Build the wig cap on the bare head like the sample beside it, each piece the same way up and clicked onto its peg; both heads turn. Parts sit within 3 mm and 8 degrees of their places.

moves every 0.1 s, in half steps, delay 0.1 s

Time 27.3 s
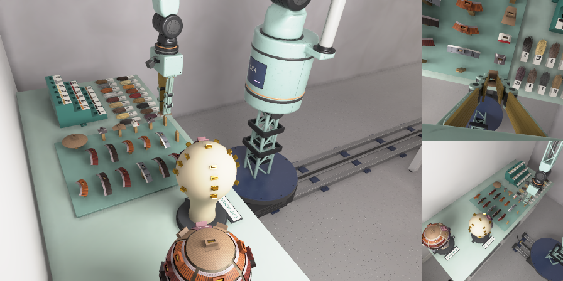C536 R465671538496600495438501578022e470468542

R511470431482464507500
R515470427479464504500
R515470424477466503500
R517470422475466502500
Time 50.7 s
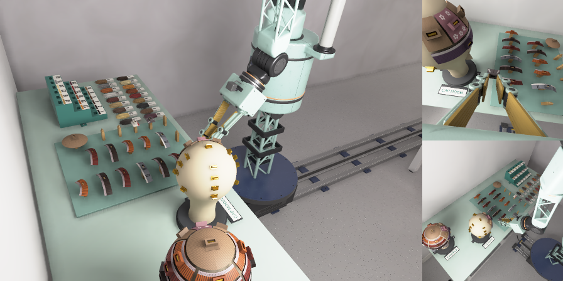C536 R512658462443574465447500585022e556479472

R574502467484494529500
R573500466483494531500
R570500463480492534500
R564500460477492534500
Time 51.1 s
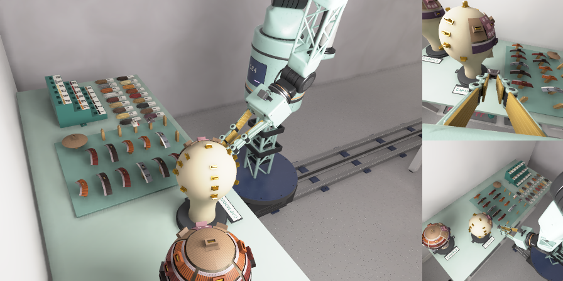C536 R527658455432556454443499582022e585497460

R556502457475492535500
R544502457474492534500
R532500458474492534500
R520498461473494532500
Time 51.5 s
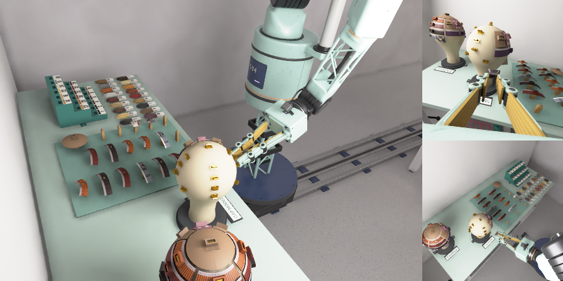C536 R537657446424531442439499579022e607520453

R505498465477496525500
R486498469486498517500
R478498480
R487500490
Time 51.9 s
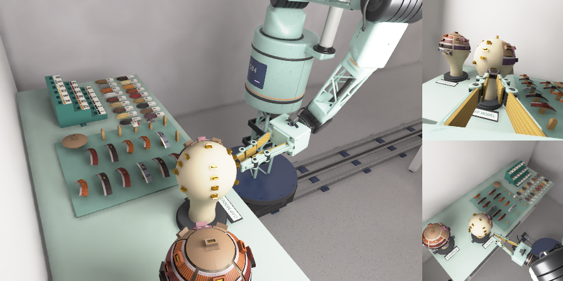C536 R536656440422514439439500579022e608533450

hold
hold
hold
hold
R492500494
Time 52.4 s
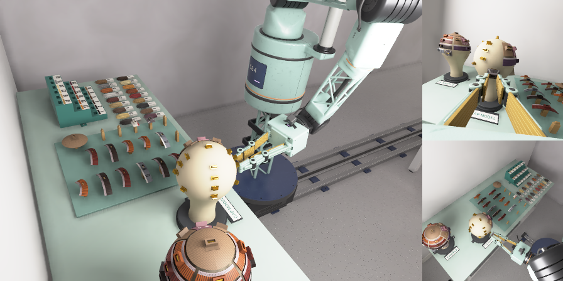C536 R536656440422515439438500578022e607533450

R486498488
R483496488
R486496488500498500500
R485496487
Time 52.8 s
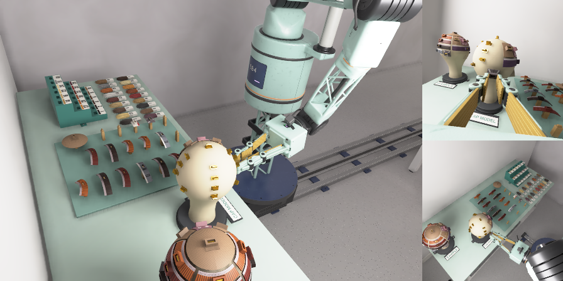C536 R533655438422515439438500579022e602531450

R482498487
R480500486
R475500480
R476500478
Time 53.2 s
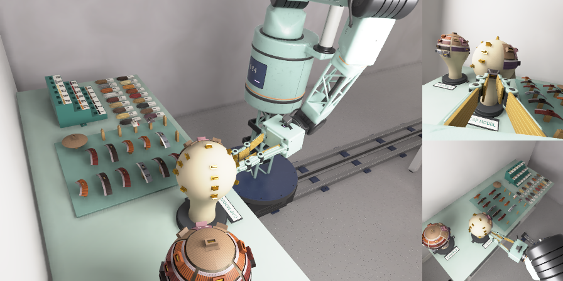C536 R531655437422514438438500578022e600531450

hold
R479500481
hold
R480500483
R490500490499500499500
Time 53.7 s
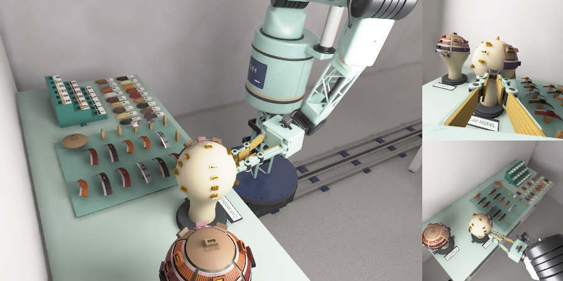C536 R531655436423514438438499578022e600531450

R500500500
R501500501
R500500503
hold
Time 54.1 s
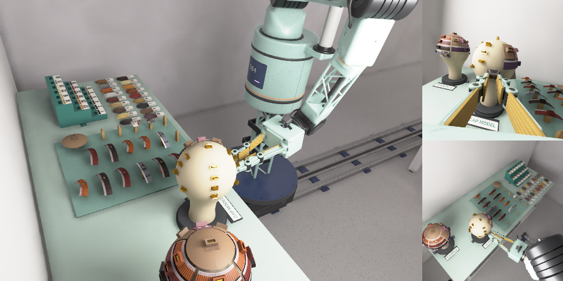C536 R531655436423514438438500578022e600531450

hold
R500500500500500500516
R499500499
hold
hold
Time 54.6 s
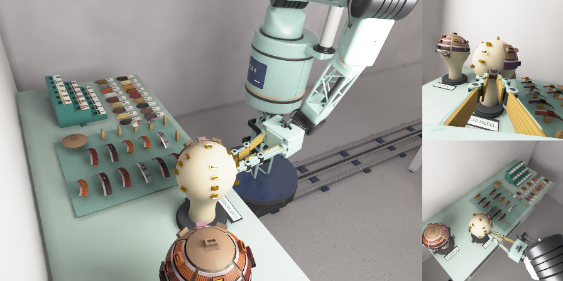C536 R531655436423514438438500578036e600531450

hold
hold
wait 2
R508502511501500496500
R517506523506502492500
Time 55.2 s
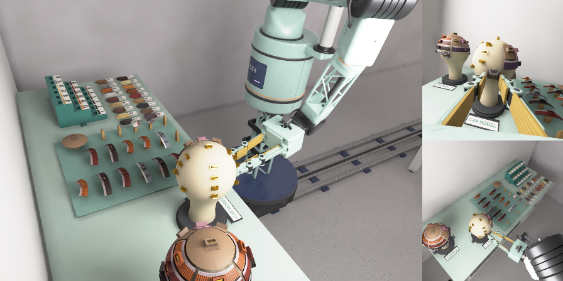C536 R531655436423514438438500578038e601531450

R511504531512502483500
R497504537520504475514
R482500545524504468500
R477500551526506466500
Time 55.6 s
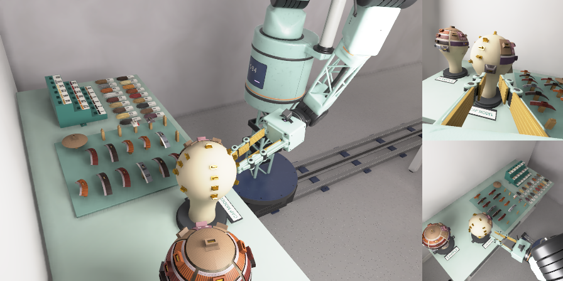C536 R532656443425530441439500579039e598516453

R467500555525508465500
R458498555525508465500
R444496552523508464500
R434496547523508464500
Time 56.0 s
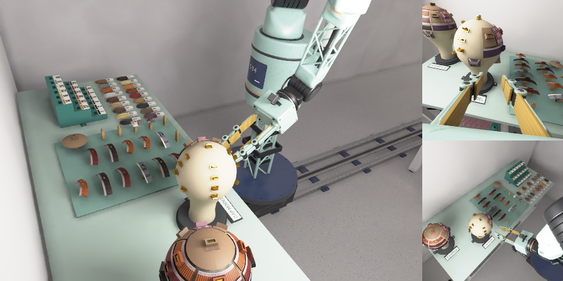C536 R525656455432556452442501582052e577493462

R427496543520508466500
R425498537516506468500
R423500533515506469500
R420500533515504472500
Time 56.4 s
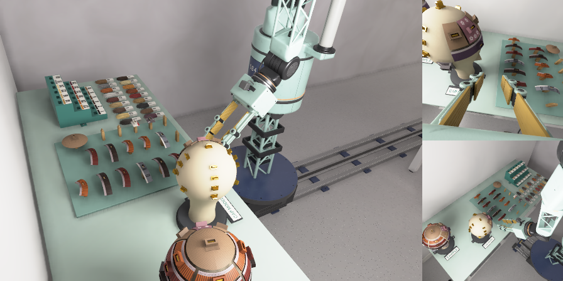C536 R510656463445575463447503585052e548475477

R422502531513504473500
R418504533510502473500
R415506533510502476500
R412506533510500476500
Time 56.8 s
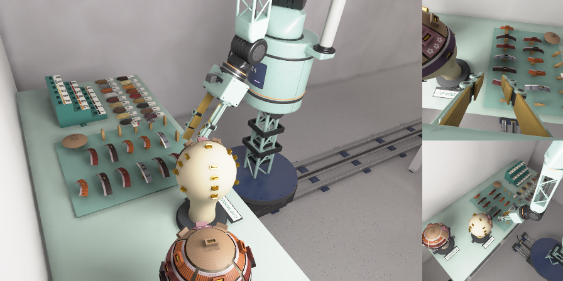C536 R493657470458586472450504587052e524465494

R410512534510500476500
R402514540510500476500
R398516541512500478500
R395518541513500479500
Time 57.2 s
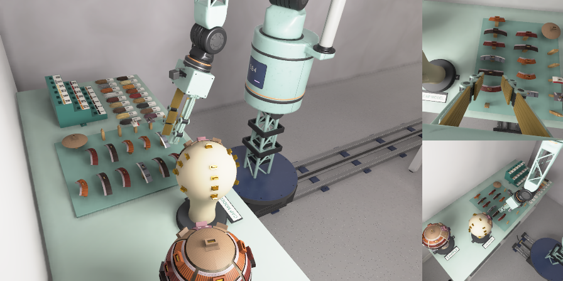C536 R473659478474594479451506587052e502463510

R395522541513498479500
R396526540516498479500
R399530540517498480500
R408534540517496480500
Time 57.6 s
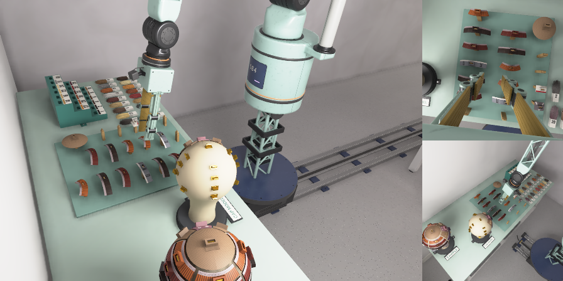C536 R450664486490599490450504587052e484470521

R432536533517496486500
R463536516511498492500
R489524503506500500500
R497510503
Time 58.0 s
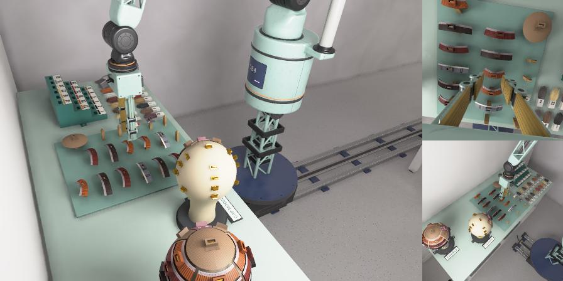C536 R438672491502600500449501586052e475480522

hold
hold
R501518499
R503534497
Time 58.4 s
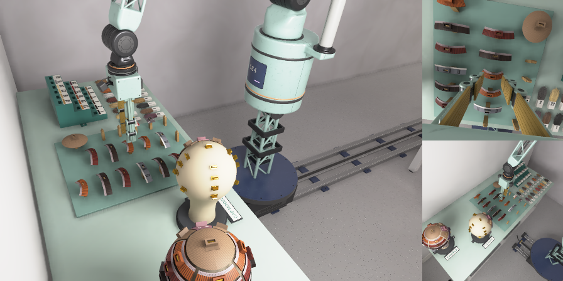C536 R437672491500600500449500586052e475481521

R501538499
R501528501500500500460
R501516501500500500460
R500510500500500500460
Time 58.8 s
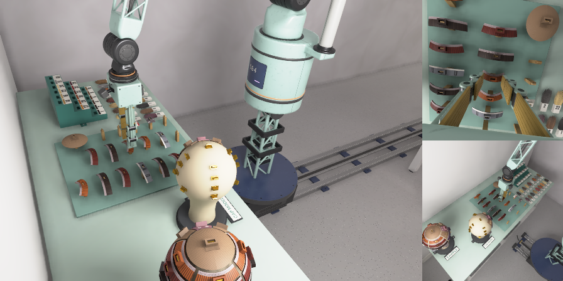C536 R438679491500600500449500586052e473486519

R500502500499500501460
R500502500499500501465
hold
hold
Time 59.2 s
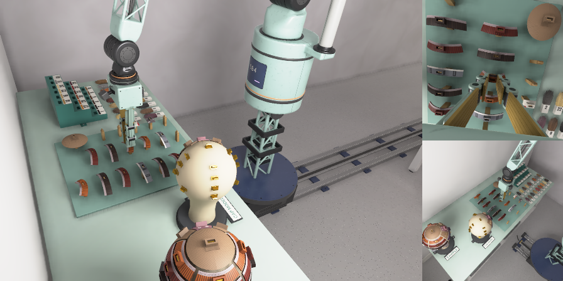C536 R438680491500600500449500586022e473486519

hold
hold
hold
R500478500
R503454497
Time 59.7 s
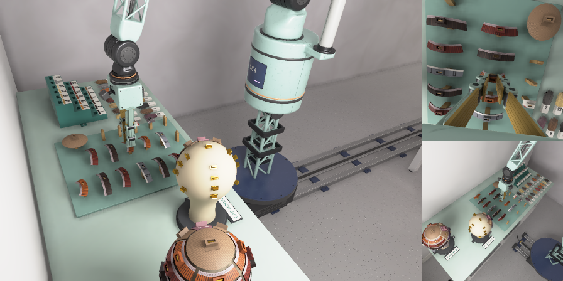C536 R438679491500600500449500586022e473485520

R521432488494502503500
R544426477489506506500
R564424468486508508500
R573426463487506507500
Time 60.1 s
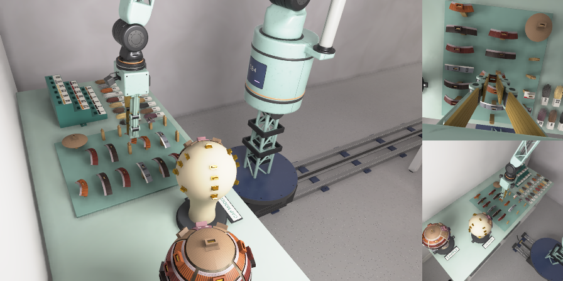C536 R446663487494600492452504588022e484469522

R576434460489506506500
R577436459490506507500
R578438457489504508500
R581440457491504508500
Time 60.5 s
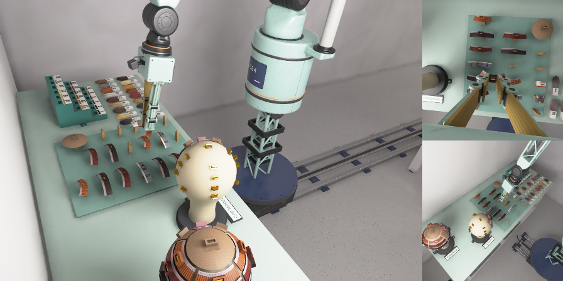C536 R462649479486598484455508589022e501455520

R577444459491506508500
R574446459494506508500
R576446457496504510500
R580446456494504511500
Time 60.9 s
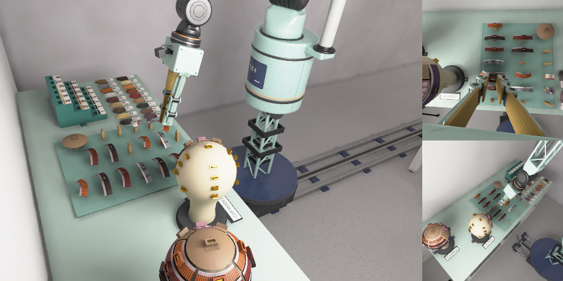C536 R479637470478595480458510590022e519445518

R583448456493506513500
R583448453494506514500
R586450450494506514500
R586454450494506514500
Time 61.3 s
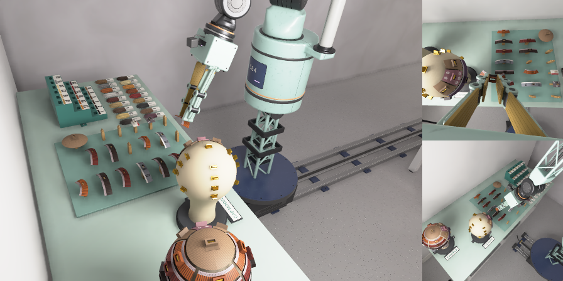C536 R497626461467591477461509592022e541437515

R584456446494506517500
R583460445494506517500
R581468437494508517500
R580476430497508517500
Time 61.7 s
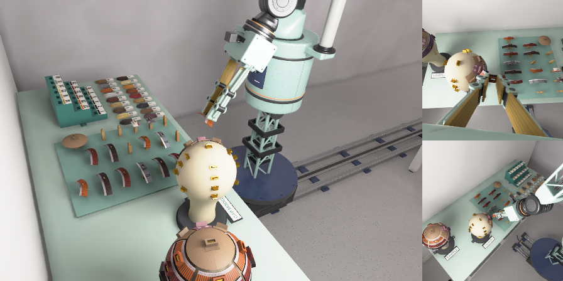C536 R515618449454585475465509593022e563435510

R576490420498510518500
R569504416498512518500
R556516414501514518500
R545526417504516518500
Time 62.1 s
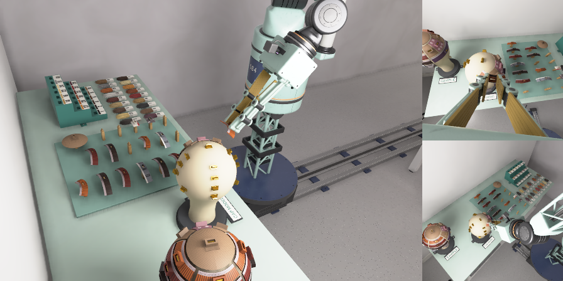C536 R530617432441579481474504596022e581444498

R523534438504514516500
R496534467
R483522488497500503500
hold
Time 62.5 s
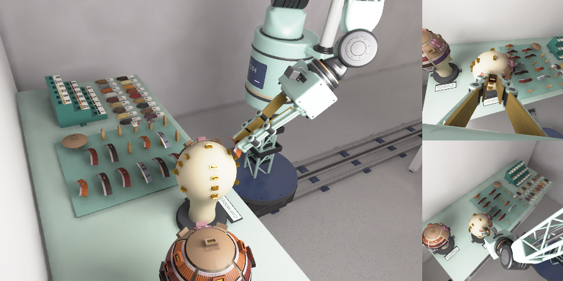C536 R531624423434574488481499598022e586455486

hold
hold
hold
hold
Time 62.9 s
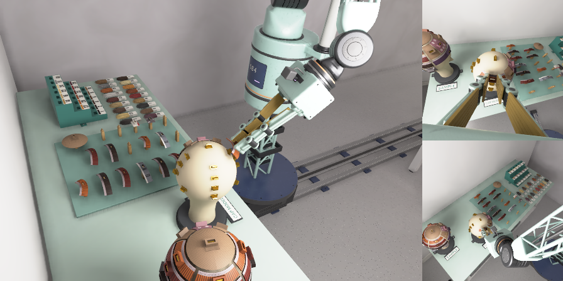C536 R531624423435575487480500598022e586455487

R493508501
R487514498
R486516497
R489514497
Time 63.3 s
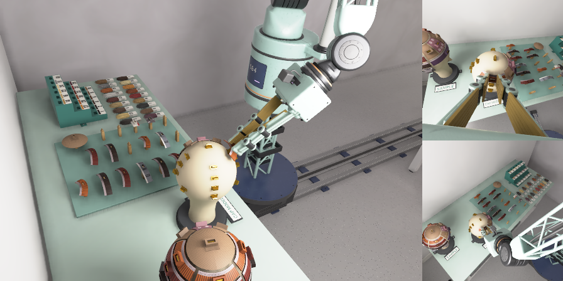C536 R529626423435575487481500598022e584457485

R487516498
R484518498
R483520497
R480524497
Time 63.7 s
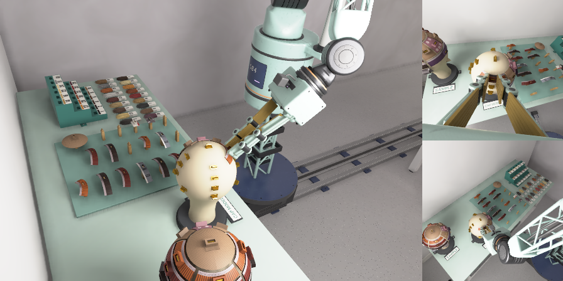C536 R527628422435575487480500598022e583458484

R480526497
hold
hold
R493512498
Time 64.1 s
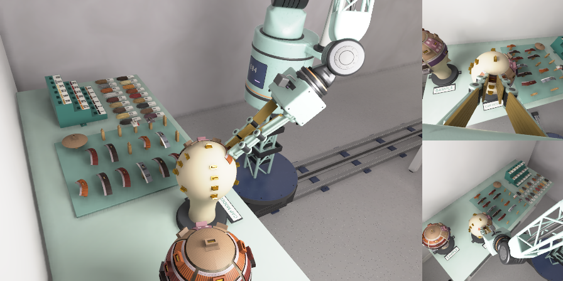C536 R527628422434574487480500598022e583459483

R503500500
R503498500
R501498501
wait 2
R500500500500500500516
R500502500
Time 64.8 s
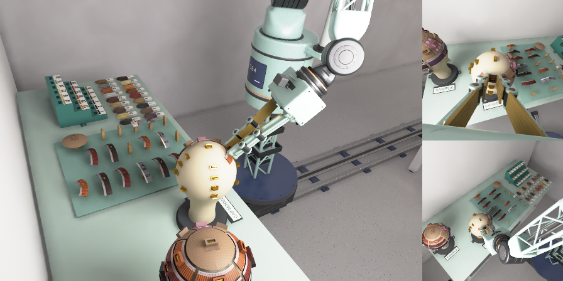C536 R527628422435574487480500598022e583458484

R500502500
hold
hold
hold
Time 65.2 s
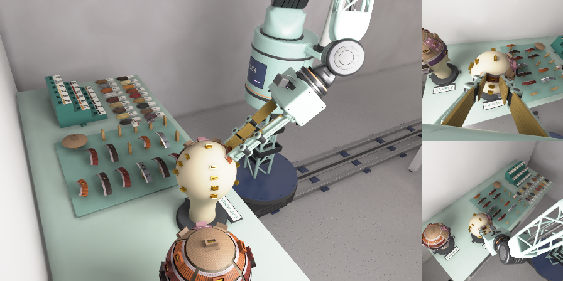C536 R527628422435574487480500598038e583458484

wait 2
R507488504500498497500
R511476509497494494500
R503468520492488486500
R484470529488482476514
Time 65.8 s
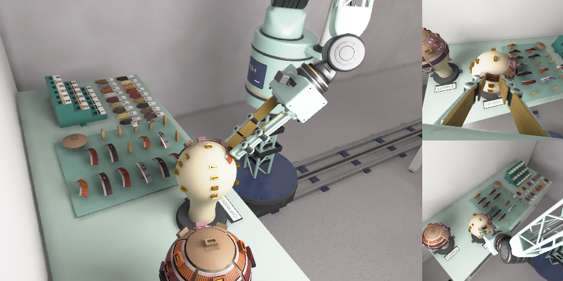C536 R529625424437576483477502597038e582452489

R464470543489478469500
R454468550491478467500
R440474550493482470500
R426482550499486473500
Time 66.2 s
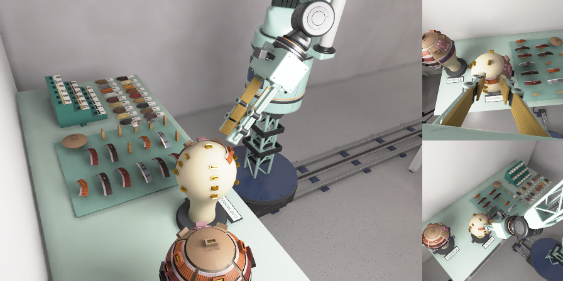C536 R521618432456584469465516592052e564438507

R417494547502488476500
R410506543503490480500
R405518537504492482500
R402536528506492483500
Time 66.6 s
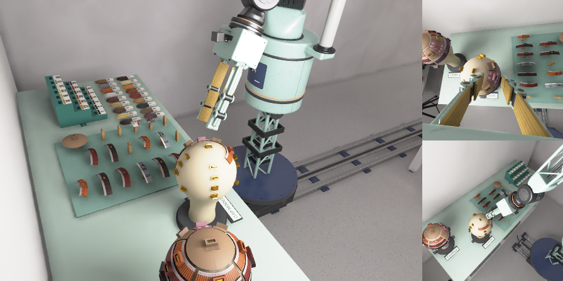C536 R504618441473590467460521589052e543435517

R399552525507492485500
R402564520509492486500
R405566514510492487500
R409568510513494490500
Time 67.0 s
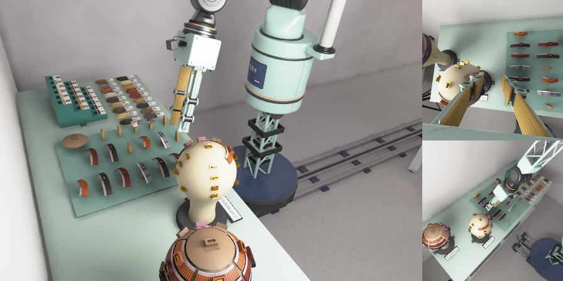C536 R483629446487595471457521588052e521446515

R408572509513494493500
R409580510513494493500
R415578510514494495500
R418580507516496496500
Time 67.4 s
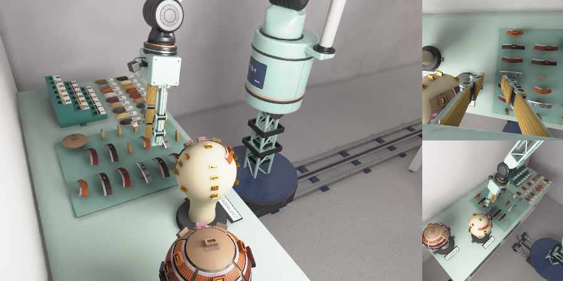C536 R464645449496598481453515587052e503462510

R421584507517496497500
R428586509518496499500
R438582508518496502500
R458570502514496503500
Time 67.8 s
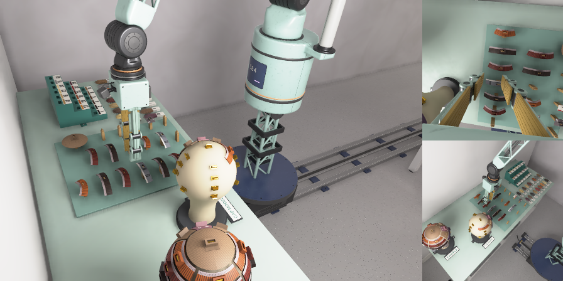C536 R447663451501600495451505587052e489483504

R477552500507498504500
R493528498
hold
R503498497500500503500
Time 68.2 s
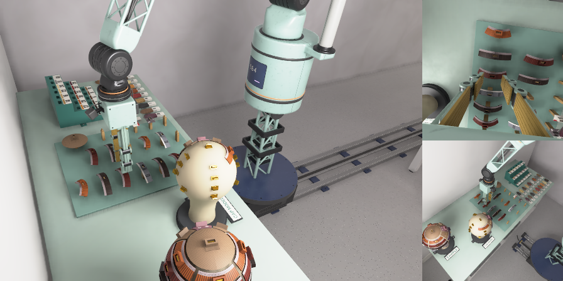C536 R442672451501600500449501586052e487490501

hold
R501500499
hold
hold
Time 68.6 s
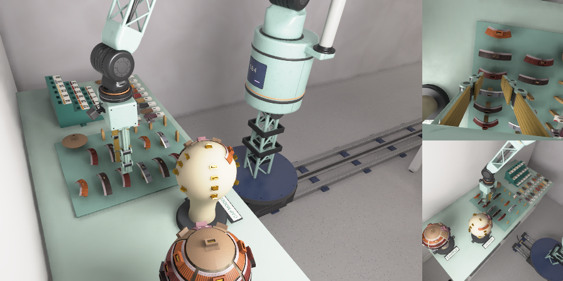C536 R443672451500600500449500586052e487490501

R500510497
R500526497
R500536500
R501534501500500500460
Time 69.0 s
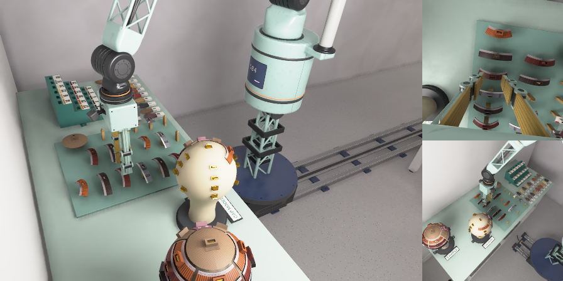C536 R442675451500600500449500586052e486494499

R500522500499500501460
R500512500499500501460
R500506500500500500460
R500502500500500500470
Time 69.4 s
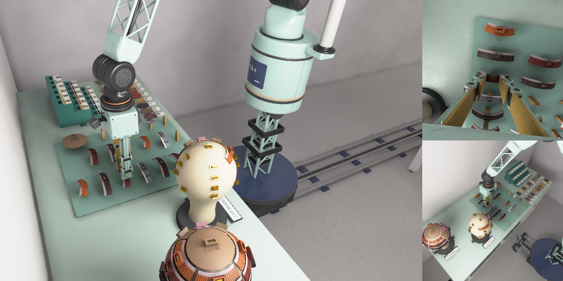C536 R443680451500600500449500586024e485496498

hold
hold
hold
hold
R500478500
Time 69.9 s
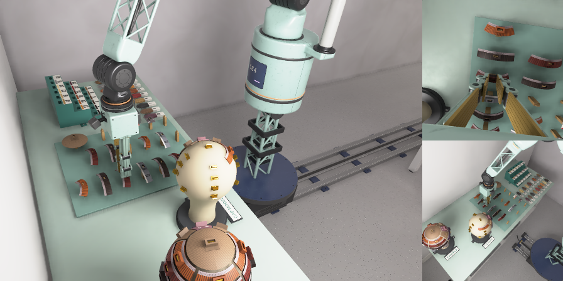C536 R443680451500600500449500586022e485496498

R503454500499500501500
R516426493491502503500
R531414483484506504500
R547410477479508507500
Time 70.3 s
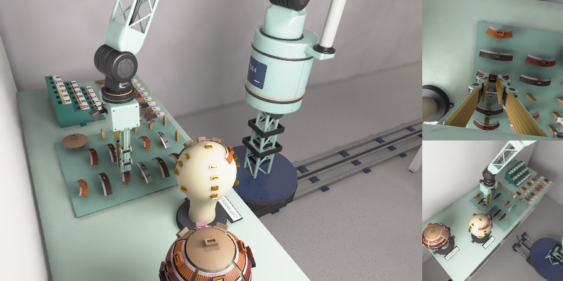C536 R445669450498600495450503587022e491483503

R557412472477508508500
R563416473479510510500
R565416473481510510500
R568418473481508510500
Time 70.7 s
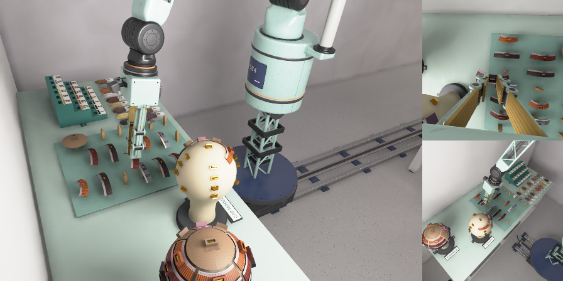C536 R457650444489597479456514589022e505463508

R570422471483508511500
R568426475484508513500
R567430477487508513500
R570432480487508515500
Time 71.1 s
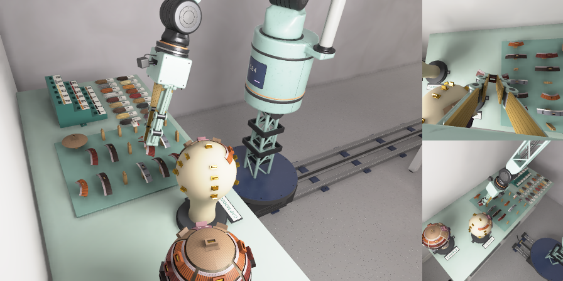C536 R472633439478592468460521589022e522449511

R577430478488510517500
R584436483490510518500
R588442484491510520500
R592456486493510521500
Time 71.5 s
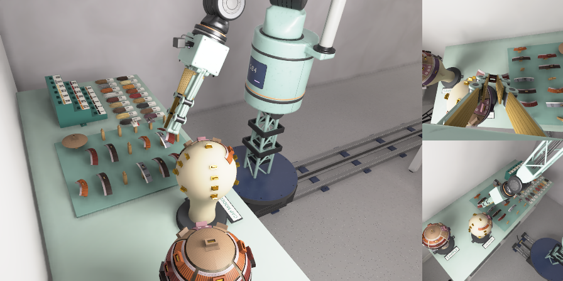C536 R488619435464585462464525590022e543439512

R596470487495510521500
R594484487497510523500
R593498490501508521500
R592508489503508523500
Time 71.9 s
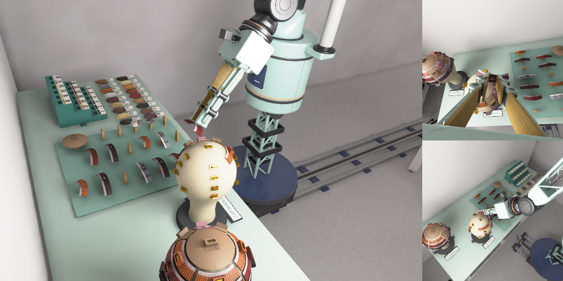C536 R508612432448577462466523591022e564438506

R588520487504510524500
R588530487505512526500
R584542483508512528500
R581552480509514530500
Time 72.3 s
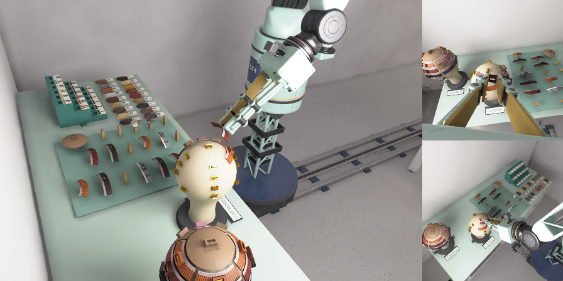C536 R527616430433567468470514594022e587450492

R568562478509514530500
R551564475509516533500
R522552479505512526500
R493538484503506514500
